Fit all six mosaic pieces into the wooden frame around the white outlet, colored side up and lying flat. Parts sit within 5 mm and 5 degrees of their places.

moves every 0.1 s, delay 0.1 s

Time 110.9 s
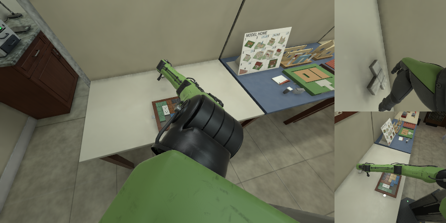C557 R504647445554574540442499582061t515495624i515598625m506544574r490540566e526597344 E440558

R501500500
hold
hold
hold
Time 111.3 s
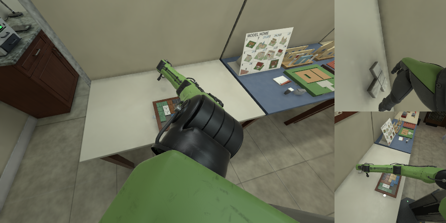C557 R504648445554574540442499582061t515495624i515598625m506544574r490540566e526597343 E441558

R498507500499500501500 B500500500
R498513500
R499517500498499502500
R499517500498499502500
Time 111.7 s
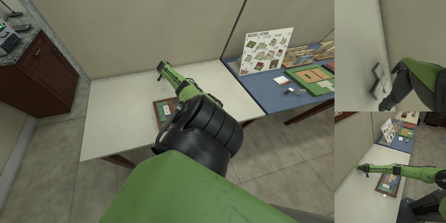C557 R503651445553575539442499581061t515495624i515598625m506544574r490540566e524597343 E441558

R499514500
R500509500499500501500
hold
hold
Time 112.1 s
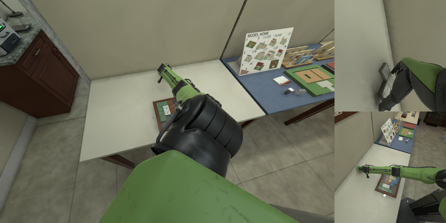C557 R503656445552577538442500581061t515495624i515598625m506544574r490540566e521597343 E441558

hold
Rt500508500i500491500
Rt500512500i500487500
Rt500511500i500488500
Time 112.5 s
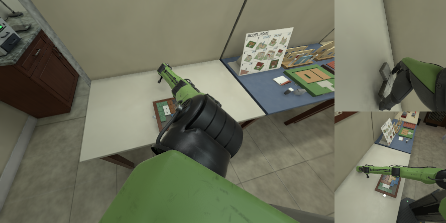C557 R503656445552577537442500581053t515500625i515592625m506544574r490540566e521597343 E441558

Ri500501500
Rt500509501i501490501m500500499r500500499
Rt501520500i502477499m500500497r500500497
Rt502528498i503467497
Rt501529497i502469496m500500497r500500497
R500496500m500500497r500500497
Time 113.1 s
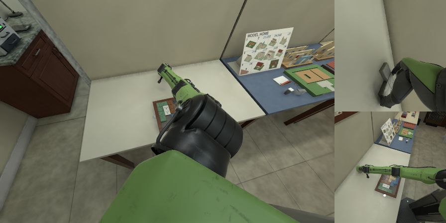C557 R503656445552577538442500581047t515504625i515588626m506544572r490540563e521597343 E441558

R500489499501500499500m500500497r500500497
R501479502504498498500t501530497m500500497r500500497
R505471504508496498500
R510470506512490498500m500500497r500501497
